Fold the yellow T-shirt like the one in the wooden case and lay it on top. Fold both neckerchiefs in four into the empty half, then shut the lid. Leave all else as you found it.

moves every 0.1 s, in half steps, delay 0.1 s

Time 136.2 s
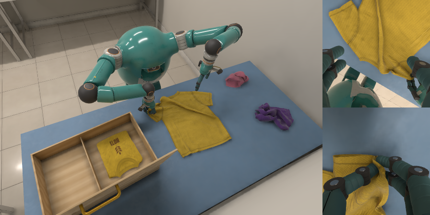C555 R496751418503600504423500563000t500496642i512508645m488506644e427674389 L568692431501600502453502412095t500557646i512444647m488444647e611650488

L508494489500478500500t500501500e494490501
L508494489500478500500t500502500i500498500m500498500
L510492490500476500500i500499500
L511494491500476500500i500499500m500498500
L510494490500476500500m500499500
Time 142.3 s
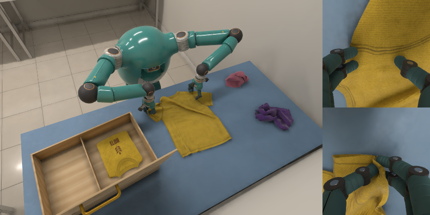C555 R496751418503600504423500563000t500496642i512508645m488506644e427674389 L572754459499600502542502409055t500536645i512465646m488464646e623669505

L496522499
hold
L500504500
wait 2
Lm500500501
Li500500501e505518503
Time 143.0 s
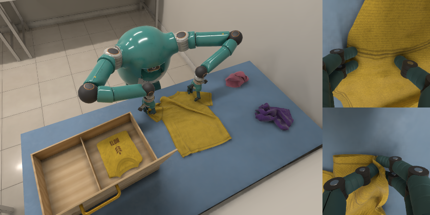C555 R496751418503600504423500563000t500496642i512508645m488506644e427674389 L571757459499600502542502409055t500536645i512464646m488464646e623670504

Le507532505
Le509532509
Le509534509
Lt500501501e509534509
Le508532506
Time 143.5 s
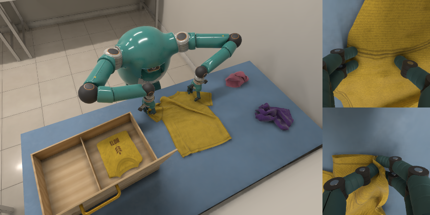C555 R496751418503600504423500563000t500496642i512508645m488506644e427674389 L571757459499600502542502409055t500537645i512465647m488464647e625678506

Re501502498 Le505534506
Le504536505
Le504536505
R497500500 L504504505t500501500e501526508
R493504503499500502500 L508506513500502500500e502512518
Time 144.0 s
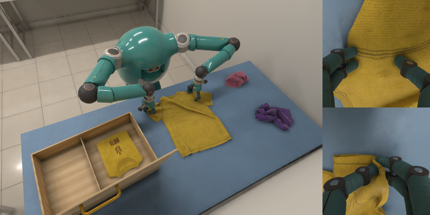C555 R496751418503600504423500563000t500496642i512508645m488506644e427674389 L571757459499600502542502409055t500537646i512465647m488464647e626686507

R491506506 L512504518500504500500i500499500e499498522
R491504506497500500500 L512504518500504500500m500499500
R492504504497500500500 L513504517
R492502504 L513504517501504498500
R491504506499500502500 L512506518e501510523
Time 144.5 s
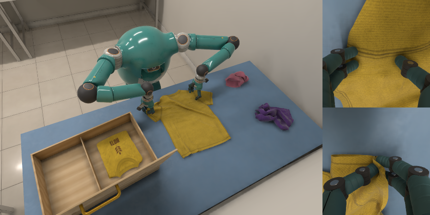C555 R494752419502600502423500564000t500496642i512508645m488506644e426674389 L574757463499600502540502408056t500538646i512465647m488465647e627684513

R491504506498500503500 L512506518500504500500m500499500e502534531
R492504504 L512506518502506501500e503560534
R492504504 L513506519t500499500e500578534
R491504506499500502500 L512506518501504498500i500498500e495596531
R491504506 L512504518m500499500e489608529
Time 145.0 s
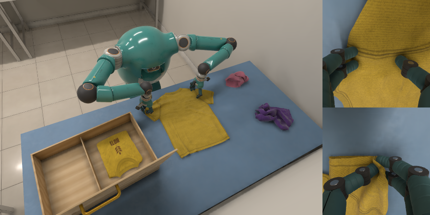C555 R491753420501600501423500564000t500496642i512508645m488506644e426674389 L576757467499600502536502407056t500538646i512465647m488465647e627700522

R493502503499500502500 L513502517e485592524
R497502500 L510496510t500499499e491552513
L507490505t500498499e496522502
R500500500 L502486501i500500501e500508497
L502486501t500500501i500501500e500502497
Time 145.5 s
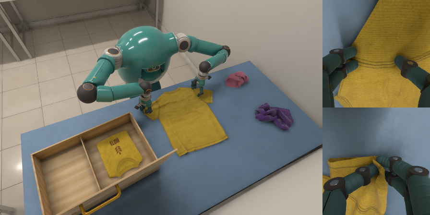C555 R490754421500600500423500564000t500496642i512508645m488506644e426674389 L579756469499600502535502406055t500536645i512463647m488464647e625713524

L503486500500500500500t500501501
L502488501
L501486498e506478499
L501486498e507470500
L502486501e506470502
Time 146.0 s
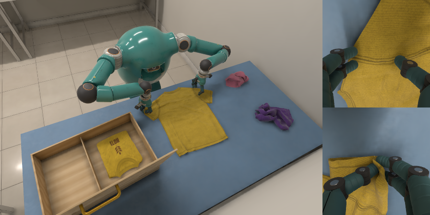C555 R490754421500600500423500564000t500496642i512508645m488506644e426674389 L579752469499600502535502406055t500537646i512464647m488464647e626709524

L502486501e507472505
L503486500t500501500i500499500e505472503
L508476489t500503500i500497500m500498500e505462493
L518460471500498500500t500501500i500499500m500499500e506454482
L523448460t500505500i500495500m500495500e504454473
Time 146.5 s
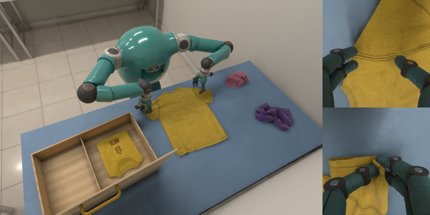C555 R490754421500600500423500564000t500496642i512508645m488506644e426674389 L580746467499600502535502406058t500538646i512463647m488463647e627700523

L526446457499498502500t500501500i500499500m500499500e501458474
L525446459500498500500t500506500i500494500m500494500e501462471
L525448459500496500500t500501500i500499500m500499500e499462470
L526448457t500507500i500493500m500493500e498462472
L527448458500498500500t500501500i500499500m500499500e499464474
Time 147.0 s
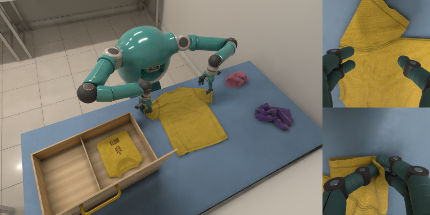C555 R490754421500600500423500564000t500496642i512508645m488506644e426674389 L587732456499600502537503407066t500542646i512459647m488459647e627689515

L526446460500498500500t500507500i500493500m500492500e497466470
L525446459500498500500t500502500i500499500m500499500e497466470
L525446459500498500500t500508500i500492500m500492500e495464469
Re498498499 L525448459500496500500t500503500i500499500m500499500e492464470
L525448459t500507500i500492500m500492500e489462470
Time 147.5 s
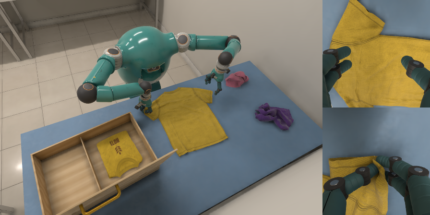C555 R490754421500600500423500564000t500496642i512508645m488506644e426674389 L594717444499600503539503408081t500550646i512452647m488452647e626679506

L525448459498498499500t500503500i500499500m500499500e489466470
L526448457498498499500t500507500i500492500m500492500e488466469
L526450457e485460470
L519460470498498499500e488468479
hold
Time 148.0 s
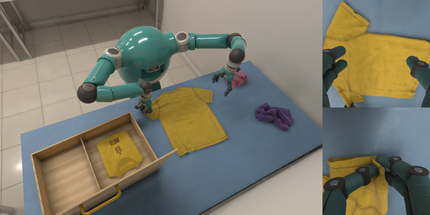C555 R490754421500600500423500564000t500496642i512508645m488506644e426674389 L601703433499600502541503409096t500558646i512444647m488444647e622669498

L503498500
hold
hold
R502500501 B500499499
R508500506500498500500 B501497498
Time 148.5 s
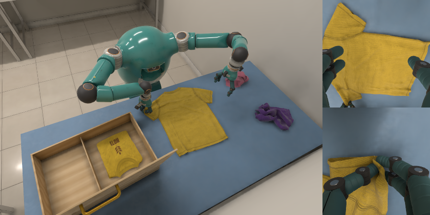C555 R490754421500600500423500564000t500496642i512508645m488506644e426674389 L602702432499600502542502409098t500558646i512443647m488443647e622669498

R515500510 L498500499 B502494496
R519500511500498500500 B503491495
R524500515500496500500 B504489493
R527500517 B504488492
R530502519500496500500e542496496 B505487491
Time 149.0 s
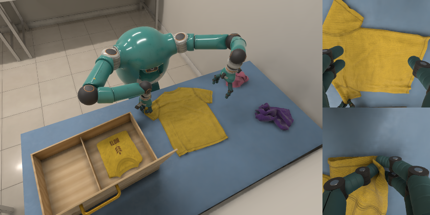C555 R490754421500600500422500563000t500496642i512508645m488506644e428675386 L597702427499600502540502408098t500558646i512443647m488443647e618669492

R530500519 B505487491
R529500518500496500500 B504487492
R526500516 B503489493
R520500514 B503491494
R515500510500498500500 B502494496
